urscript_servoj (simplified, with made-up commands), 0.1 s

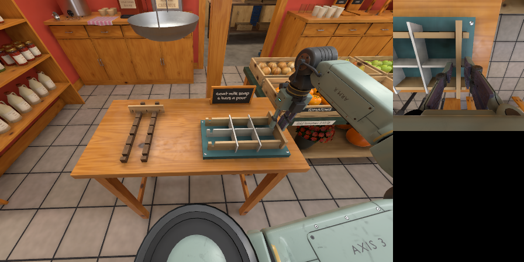R joints 86 104 -82 94 -76 97 8, 641 -319 82, 1 0 -100, 3 -100 0, 25. Torso joints 618. Base. Head 0 48. Camera 235 0 496, 67 0 -74, 0 -100 0
servoj([1.5085, 1.8088, -1.4267, 1.6475, -1.3249, 1.6870, 0.1418])
rq_move(201)
set_torso([0.618])
set_base([0.000, 0.000, 0.0000])
set_head([0.0004, 0.8387])

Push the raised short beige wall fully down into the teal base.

servoj([1.5059, 1.8181, -1.4189, 1.6389, -1.3156, 1.6971, 0.1391])
rq_move(198)
set_base([0.000, 0.000, -0.0002])
